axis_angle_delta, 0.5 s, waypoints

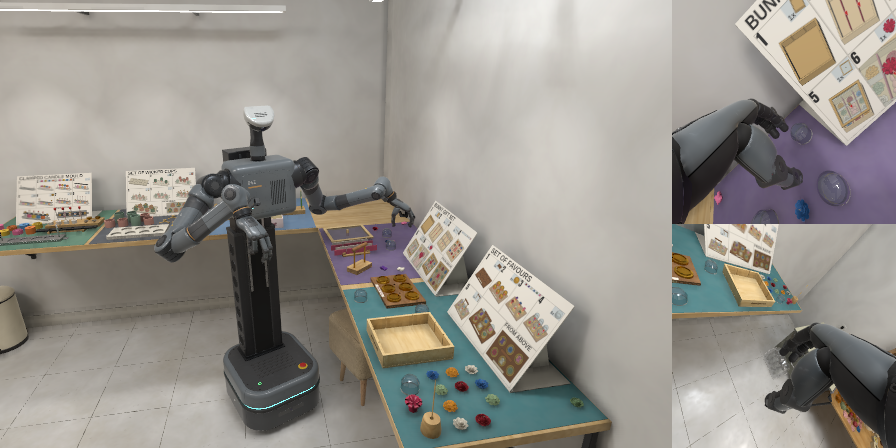R 469 -190 262, -1 -1 -100, 98 21 -1, 63, tips 17 7 124, 27 86 125, 6 86 125, -13 40 66. L 248 654 128, 0 0 -100, -54 -84 0, 63, tips 17 -7 124, 27 -86 125, 6 -86 125, -13 -40 67. Base. Camera 1742 -675 871, -79 50 -35, 54 84 -1

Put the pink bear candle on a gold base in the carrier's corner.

right position: 0.0 0.0 0.0; gripper: 6.3; thumb: 0.0 0.0 0.0; index: 0.0 0.1 0.0; middle: 0.0 0.0 0.0; ring: 0.0 0.0 0.0
left position: -13.3 11.8 -2.8; rotation: 0.01 0.01 1.00 33.9; gripper: 6.3; thumb: 0.0 0.0 0.0; index: 0.0 0.0 0.0; middle: 0.0 -0.1 0.0; ring: 0.0 0.0 -0.1
base: 0.0 0.0 0.0
